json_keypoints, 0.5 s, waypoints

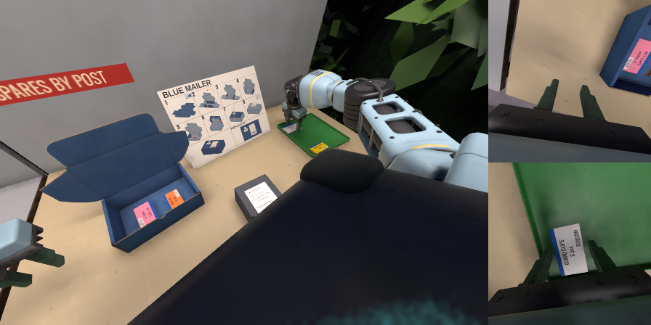R 516 -676 24, -2 -21 -98, -99 16 -1, 66. L 450 218 132, -1 1 -100, 0 -100 -1, 40. Base. Head -40 48. Camera 150 -51 509, 51 -43 -74, -64 -77 0
{"right": {"points": [519.0, -651.2, 141.6, 558.6, -683.0, 24.7, 473.6, -669.1, 23.9]}, "left": {"points": [451.3, 217.2, 251.9, 449.6, 188.0, 131.7, 449.6, 247.9, 132.1]}, "base": [0.0, 0.0, 0.000], "head": [-0.698, 0.838]}

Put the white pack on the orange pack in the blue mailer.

{"right": {"points": [519.4, -650.6, 133.1, 559.1, -682.4, 16.2, 474.1, -668.6, 15.4]}, "left": {"points": [451.4, 217.0, 251.8, 449.8, 187.8, 131.7, 449.8, 247.7, 132.1]}, "base": [0.0, 0.2, 0.000], "head": [-0.697, 0.838]}
